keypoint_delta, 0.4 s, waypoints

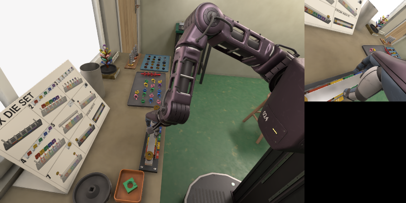R 14 475 408, -1 100 1, -50 -1 86, 24, tips 12 14 105, 12 64 105, 6 36 62, -8 33 56, -18 32 50. Camera 568, 2 63 78, 100 -3 0

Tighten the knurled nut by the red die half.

R489507418511500514490501481t500500500i500500500m500500500r500500500l500500500
